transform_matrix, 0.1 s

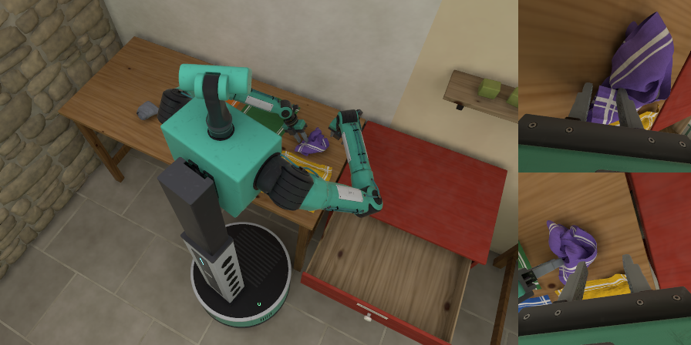R 622 -129 954, 16 18 -97, 4 -98 -17, 50. L 593 42 828, 10 -50 -86, 18 -84 50, 35. Base. Camera -387 -556 2385, 38 36 -85, 64 -77 -4
right matrix: 0.986 0.036 0.163 0.622 0.007 -0.984 0.176 -0.129 0.167 -0.172 -0.971 0.954; gripper: 0.050
left matrix: 0.979 0.181 0.095 0.593 0.204 -0.844 -0.496 0.042 -0.009 0.505 -0.863 0.828; gripper: 0.035
base: 0.000 0.000 0.000

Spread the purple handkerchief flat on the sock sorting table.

right matrix: 0.986 0.036 0.163 0.623 0.007 -0.985 0.175 -0.129 0.167 -0.171 -0.971 0.954
left matrix: 0.979 0.174 0.107 0.593 0.204 -0.808 -0.553 0.040 -0.010 0.564 -0.826 0.828; gripper: 0.029
